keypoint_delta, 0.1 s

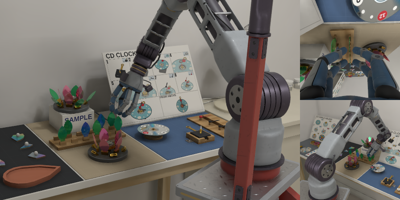R -90 593 1717, -40 87 -30, 56 -3 -83, 12, tips 18 -14 147, 18 14 146, -18 14 146, -18 -15 147. Base. Camera 1516, 1 30 95, 100 -4 0

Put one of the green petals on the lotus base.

R499502500498500503503500496i500500500m500500500r500500500
